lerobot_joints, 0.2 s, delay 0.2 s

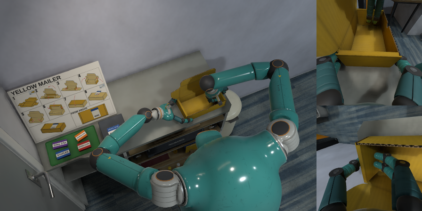R joints 79 52 -76 113 69 -105 -12, 416 -220 889, 10 -42 -90, 2 91 -42, 23, tips 0 -21 145, 12 19 145, -12 18 145. L joints 61 50 -71 101 119 -28 29, 419 -31 877, 1 -88 -47, -100 -1 0, 109, tips 0 62 146, 12 -66 147, -12 -63 147. Torso joints 480. Base. Camera -247 338 2332, 45 -16 -88, -39 -92 -4
{"right_j1.pos": 79.1, "right_j2.pos": 51.8, "right_j3.pos": -76.1, "right_j4.pos": 113.1, "right_j5.pos": 69.1, "right_j6.pos": -104.8, "right_j7.pos": -12.4, "right_grip.pos": 18, "right_thumb_x.pos": 0.0, "right_thumb_y.pos": -21.4, "right_thumb_z.pos": 145.3, "right_index_x.pos": 11.5, "right_index_y.pos": 19.1, "right_index_z.pos": 145.2, "right_middle_x.pos": -11.5, "right_middle_y.pos": 17.8, "right_middle_z.pos": 145.0, "left_j1.pos": 61.1, "left_j2.pos": 49.9, "left_j3.pos": -71.0, "left_j4.pos": 101.1, "left_j5.pos": 118.8, "left_j6.pos": -28.0, "left_j7.pos": 28.6, "left_grip.pos": 87, "left_thumb_x.pos": 0.0, "left_thumb_y.pos": 62.0, "left_thumb_z.pos": 145.8, "left_index_x.pos": 11.5, "left_index_y.pos": -65.6, "left_index_z.pos": 147.1, "left_middle_x.pos": -11.5, "left_middle_y.pos": -63.4, "left_middle_z.pos": 146.6, "t1.pos": 480.0, "forward.pos": 0.0, "left.pos": 0.0, "turn_left.pos": 0.0}

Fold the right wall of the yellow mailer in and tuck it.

{"right_j1.pos": 78.9, "right_j2.pos": 51.5, "right_j3.pos": -76.7, "right_j4.pos": 112.7, "right_j5.pos": 68.9, "right_j6.pos": -105.1, "right_j7.pos": -12.6, "right_grip.pos": 27, "right_thumb_x.pos": 0.0, "right_thumb_y.pos": -25.4, "right_thumb_z.pos": 145.3, "right_index_x.pos": 11.5, "right_index_y.pos": 26.3, "right_index_z.pos": 146.7, "right_middle_x.pos": -11.5, "right_middle_y.pos": 24.7, "right_middle_z.pos": 146.7, "left_j1.pos": 61.2, "left_j2.pos": 50.1, "left_j3.pos": -71.0, "left_j4.pos": 101.2, "left_j5.pos": 118.8, "left_j6.pos": -28.0, "left_j7.pos": 28.7, "left_grip.pos": 88, "left_thumb_x.pos": 0.0, "left_thumb_y.pos": 63.5, "left_thumb_z.pos": 145.9, "left_index_x.pos": 11.5, "left_index_y.pos": -67.4, "left_index_z.pos": 147.2, "left_middle_x.pos": -11.5, "left_middle_y.pos": -63.6, "left_middle_z.pos": 147.6, "t1.pos": 479.8, "forward.pos": 0.0, "left.pos": 0.0, "turn_left.pos": 0.0}
